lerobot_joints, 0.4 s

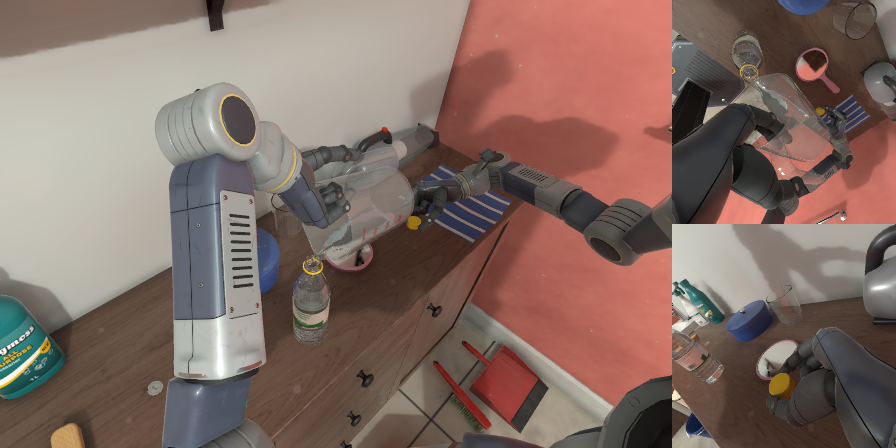R joints 60 40 -57 44 106 -82 -31, 494 -260 84, -24 88 -42, 96 26 0, 14, tips 15 25 124, 15 64 126, 7 45 62, -10 43 56, -22 41 51. L joints 28 60 -45 90 89 -99 137, 475 7 360, -9 -99 -14, -1 -14 99, 42, tips 16 -18 124, 24 -75 125, 7 -75 125, -10 -43 56, -22 -42 50. Torso joints 649. Camera 192 341 696, 47 -53 -70, -70 -71 7
{"right_j1.pos": 59.9, "right_j2.pos": 40.0, "right_j3.pos": -56.8, "right_j4.pos": 44.5, "right_j5.pos": 106.4, "right_j6.pos": -81.9, "right_j7.pos": -31.4, "right_grip.pos": 15, "right_thumb_x.pos": 15.4, "right_thumb_y.pos": 25.2, "right_thumb_z.pos": 124.4, "right_index_x.pos": 15.1, "right_index_y.pos": 63.8, "right_index_z.pos": 125.5, "right_middle_x.pos": 6.8, "right_middle_y.pos": 45.1, "right_middle_z.pos": 62.4, "right_ring_x.pos": -10.5, "right_ring_y.pos": 42.9, "right_ring_z.pos": 56.1, "right_little_x.pos": -22.1, "right_little_y.pos": 41.5, "right_little_z.pos": 50.7, "left_j1.pos": 28.1, "left_j2.pos": 59.9, "left_j3.pos": -44.6, "left_j4.pos": 90.4, "left_j5.pos": 88.8, "left_j6.pos": -99.1, "left_j7.pos": 136.6, "left_grip.pos": 44, "left_thumb_x.pos": 15.6, "left_thumb_y.pos": -18.5, "left_thumb_z.pos": 124.2, "left_index_x.pos": 23.9, "left_index_y.pos": -75.1, "left_index_z.pos": 125.5, "left_middle_x.pos": 7.2, "left_middle_y.pos": -75.3, "left_middle_z.pos": 125.5, "left_ring_x.pos": -10.3, "left_ring_y.pos": -43.0, "left_ring_z.pos": 56.1, "left_little_x.pos": -22.1, "left_little_y.pos": -41.9, "left_little_z.pos": 50.4, "t1.pos": 649.4}

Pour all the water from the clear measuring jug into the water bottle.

{"right_j1.pos": 59.9, "right_j2.pos": 40.0, "right_j3.pos": -56.8, "right_j4.pos": 44.5, "right_j5.pos": 106.4, "right_j6.pos": -81.9, "right_j7.pos": -31.4, "right_grip.pos": 1, "right_thumb_x.pos": 17.0, "right_thumb_y.pos": 42.9, "right_thumb_z.pos": 119.5, "right_index_x.pos": 18.1, "right_index_y.pos": 46.0, "right_index_z.pos": 119.4, "right_middle_x.pos": 6.7, "right_middle_y.pos": 45.2, "right_middle_z.pos": 62.4, "right_ring_x.pos": -10.2, "right_ring_y.pos": 42.8, "right_ring_z.pos": 55.8, "right_little_x.pos": -21.4, "right_little_y.pos": 41.1, "right_little_z.pos": 51.1, "left_j1.pos": 28.4, "left_j2.pos": 59.4, "left_j3.pos": -44.4, "left_j4.pos": 90.5, "left_j5.pos": 89.0, "left_j6.pos": -98.9, "left_j7.pos": 136.2, "left_grip.pos": 28, "left_thumb_x.pos": 18.0, "left_thumb_y.pos": -52.3, "left_thumb_z.pos": 113.3, "left_index_x.pos": 22.3, "left_index_y.pos": -57.1, "left_index_z.pos": 121.4, "left_middle_x.pos": 5.2, "left_middle_y.pos": -56.2, "left_middle_z.pos": 119.3, "left_ring_x.pos": -10.6, "left_ring_y.pos": -42.4, "left_ring_z.pos": 56.0, "left_little_x.pos": -21.4, "left_little_y.pos": -41.1, "left_little_z.pos": 50.9, "t1.pos": 649.5}
